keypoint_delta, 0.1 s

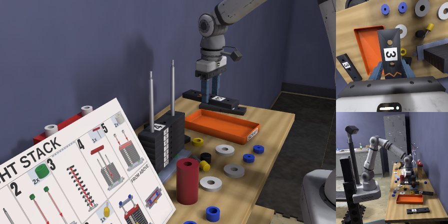R 132 407 1096, 0 100 0, -60 0 -80, 50. Camera 1378, 0 39 92, 100 0 0

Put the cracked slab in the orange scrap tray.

R502500502495501493507501509
